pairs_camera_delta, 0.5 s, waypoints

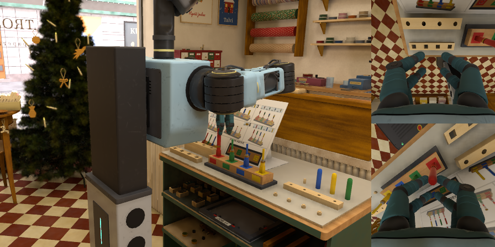R 156 30 1305, -2 97 22, -9 -22 97, 11, tips 18 -14 130, 19 13 130, -19 9 129, -19 -10 129. L 15 -33 1408, -1 98 22, 61 18 -77, 30, tips 18 23 131, 19 -23 131, -19 -23 131, -19 23 131. Base. Camera 481, 1 -97 -23

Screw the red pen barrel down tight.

R: position x=-10 y=+3 z=-18 rotation rx=-1.0 ry=+65.5 rz=+15.1 grip=-11 thumb thumb_x=+0 thumb_y=+7 thumb_z=-2 index index_x=+0 index_y=-11 index_z=-4 middle middle_x=+0 middle_y=-6 middle_z=-2 ring ring_x=+0 ring_y=+6 ring_z=-2 | L: position x=+0 y=+0 z=+0 grip=-1 thumb thumb_x=+0 thumb_y=+1 thumb_z=+0 index index_x=+0 index_y=+0 index_z=+0 middle middle_x=+0 middle_y=+0 middle_z=+0 ring ring_x=+0 ring_y=+0 ring_z=+0
